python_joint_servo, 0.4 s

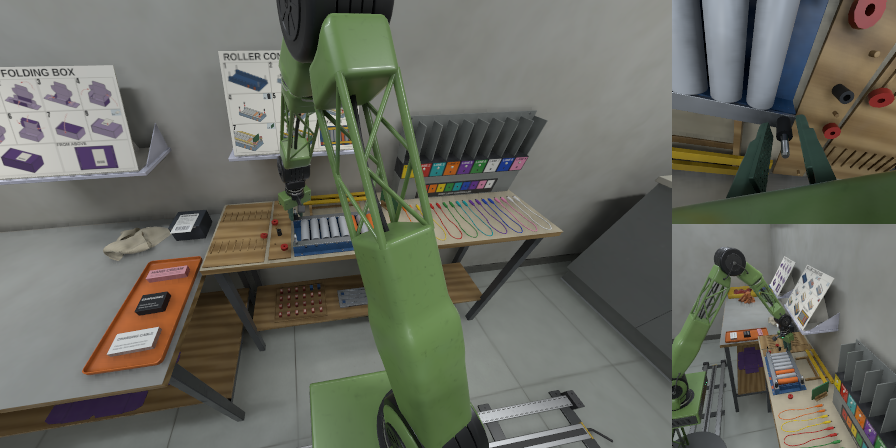R joints -19 30 117 4 22 -14, 736 240 47, 16 8 -98, -49 87 -1, 31. Torso joints 553. Base. Camera 23 182 627, 74 -11 -66, -15 -99 0
arm.servo_j([-0.332, 0.531, 2.050, 0.071, 0.381, -0.246])
arm.gripper.move(0.031)
torso.move(0.553)
base.move(0.000, 0.000, 0.000)

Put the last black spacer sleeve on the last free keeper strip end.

arm.servo_j([-0.332, 0.518, 2.043, 0.068, 0.401, -0.242])
arm.gripper.move(0.032)
